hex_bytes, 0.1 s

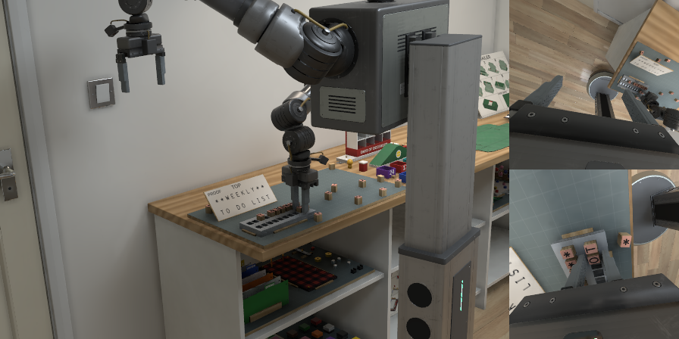R 107 702 1875, 0 100 0, 66 0 -75, 30. L -294 277 1674, 0 100 0, 63 0 78, 110. Base. Camera 750, -1 30 96, 100 4 0

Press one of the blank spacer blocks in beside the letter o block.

81A7FF7A9800800800BA8800800800800800800000800800800
